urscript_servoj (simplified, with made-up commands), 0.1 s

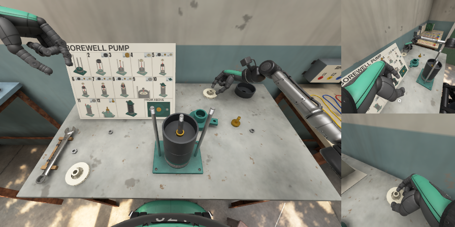R joints 50 41 -36 71 83 -57 5, 625 -219 53, -10 53 -84, 98 19 0, 20, tips 15 22 124, 15 71 126, 6 44 74, -10 40 66, -21 39 59. L joints 72 83 -44 106 130 -80 1, 399 259 314, -34 -44 -83, -79 61 0, 16, tips 15 -25 124, 15 -70 126, 6 -43 73, -10 -40 66, -21 -39 59. Torso joints 266. Base. Head 0 45. Camera 124 0 474, 63 0 -78, 0 -100 0
right: servoj([0.8694, 0.7200, -0.6318, 1.2432, 1.4459, -0.9864, 0.0802])
right: rq_move(202)
right: set_thumb([0.015, 0.022, 0.124])
right: set_index([0.015, 0.071, 0.126])
right: set_middle([0.006, 0.044, 0.074])
right: set_ring([-0.010, 0.040, 0.066])
right: set_little([-0.021, 0.039, 0.059])
left: servoj([1.2584, 1.4490, -0.7718, 1.8549, 2.2698, -1.3889, 0.0146])
left: rq_move(212)
left: set_thumb([0.015, -0.025, 0.124])
left: set_index([0.015, -0.070, 0.126])
left: set_middle([0.006, -0.043, 0.073])
left: set_ring([-0.010, -0.040, 0.066])
left: set_little([-0.021, -0.039, 0.059])
set_torso([0.266])
set_base([0.000, 0.000, 0.0000])
set_head([0.0016, 0.7858])

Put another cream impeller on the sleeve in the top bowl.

right: servoj([0.8753, 0.7020, -0.6376, 1.2159, 1.4320, -0.9709, 0.0841])
right: rq_move(203)
left: servoj([1.2382, 1.4888, -0.7687, 1.8110, 2.2733, -1.3928, -0.0305])
left: set_index([0.015, -0.069, 0.126])
left: set_middle([0.006, -0.043, 0.074])
left: set_little([-0.021, -0.040, 0.059])
set_base([0.000, 0.000, -0.0002])
set_head([0.0007, 0.7843])
